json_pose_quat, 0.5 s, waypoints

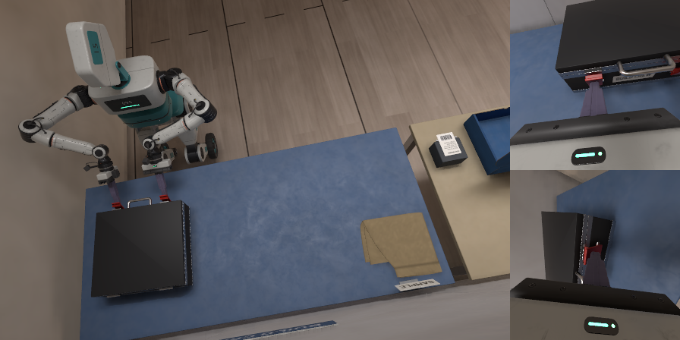R 584 -130 114, 77 0 -64, -64 0 -77, 0. L 583 110 113, 77 0 -64, -1 -100 0, 0. Base. Camera 1123 657 1556, -38 -6 -92, 13 98 -12
{"right": {"position": [0.584, -0.130, 0.114], "rotation": [0.299, -0.639, 0.642, -0.299], "gripper": 0.000}, "left": {"position": [0.583, 0.110, 0.113], "rotation": [0.001, 0.906, -0.003, 0.424], "gripper": 0.000}, "base": [0.000, 0.000, 0.000]}

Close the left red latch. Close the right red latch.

{"right": {"position": [0.595, -0.129, 0.119], "rotation": [0.300, -0.639, 0.642, -0.299]}, "left": {"position": [0.595, 0.110, 0.118]}}
